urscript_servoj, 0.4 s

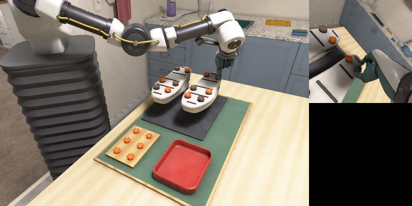R joints 58 10 45 40 -90 -68, 636 -229 1014, 0 0 -100, 43 90 0, 9, tips 15 30 124, 16 63 126, 6 45 63, -10 43 56, -22 42 50. Torso joints 453. Base. Camera 217 -991 1445, 15 82 -56, 98 -21 -4
servoj([1.0156, 0.1726, 0.7880, 0.7049, -1.5739, -1.1789])
rq_move(231)
set_thumb([0.015, 0.030, 0.124])
set_index([0.016, 0.063, 0.126])
set_middle([0.006, 0.045, 0.063])
set_ring([-0.010, 0.043, 0.056])
set_little([-0.022, 0.042, 0.050])
set_torso([0.453])
set_base([0.000, 0.000, 0.0000])

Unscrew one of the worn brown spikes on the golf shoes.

servoj([0.8505, 0.1569, 1.0848, 0.5946, -1.5011, -0.8057])
rq_move(219)
set_thumb([0.015, 0.026, 0.124])
set_index([0.016, 0.067, 0.126])
set_middle([0.006, 0.044, 0.063])
set_ring([-0.011, 0.043, 0.056])
set_little([-0.022, 0.042, 0.051])
set_base([0.000, 0.000, 0.0004])
